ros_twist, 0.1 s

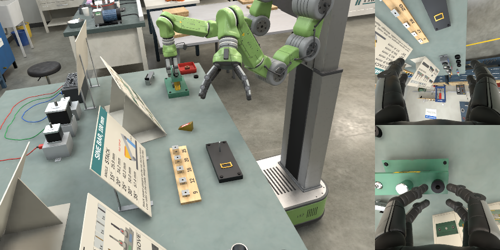R 580 -194 131, 0 0 -100, 10 99 0, 36, tips 19 -26 146, 18 26 147, -18 26 146, -18 -25 146. L 535 435 285, 30 57 -77, -88 47 0, 126, tips 18 74 147, 18 -74 147, -18 -74 147, -18 74 147. Base. Camera 851 1256 737, -18 -82 -54, -96 27 -8

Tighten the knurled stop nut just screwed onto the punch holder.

right_twist: {linear: {x: -0.012, y: 0.041, z: 0.002}, angular: {x: -0.03, y: -0.02, z: 2.22}}
right_gripper: {position: 0.035}
right_thumb: {thumb_x: 0.000, thumb_y: 0.000, thumb_z: 0.000}
right_index: {index_x: 0.000, index_y: 0.000, index_z: 0.000}
right_middle: {middle_x: 0.000, middle_y: 0.000, middle_z: 0.000}
right_ring: {ring_x: 0.000, ring_y: 0.000, ring_z: 0.000}
left_twist: {linear: {x: 0.000, y: 0.000, z: 0.000}, angular: {x: 0.00, y: 0.00, z: 0.00}}
left_gripper: {position: 0.126}
left_thumb: {thumb_x: 0.000, thumb_y: 0.000, thumb_z: 0.000}
left_index: {index_x: 0.000, index_y: 0.000, index_z: 0.000}
left_middle: {middle_x: 0.000, middle_y: 0.000, middle_z: 0.000}
left_ring: {ring_x: 0.000, ring_y: 0.000, ring_z: 0.000}
cmd_vel: {linear: {x: 0.000, y: 0.000}, angular: {z: 0.00}}
